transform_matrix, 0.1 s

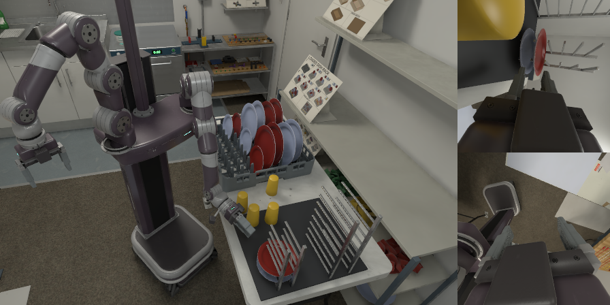R 127 -447 439, 0 -1 -100, 0 -100 1, 94. L 561 25 99, 95 1 -32, 32 -19 93, 36. Base. Camera 955 -538 1083, -52 56 -65, 72 70 3
right matrix: 1.000 0.001 -0.001 0.127 0.001 -1.000 -0.005 -0.447 -0.001 0.005 -1.000 0.439; gripper: 0.094
left matrix: 0.053 0.318 0.946 0.561 0.982 -0.187 0.008 0.025 0.180 0.929 -0.323 0.099; gripper: 0.036
base: 0.000 0.000 0.000

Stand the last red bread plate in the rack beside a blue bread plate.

right matrix: 1.000 0.001 -0.001 0.127 0.001 -1.000 -0.007 -0.447 -0.001 0.007 -1.000 0.439
left matrix: 0.008 0.273 0.962 0.571 0.998 -0.060 0.009 0.024 0.060 0.960 -0.273 0.090
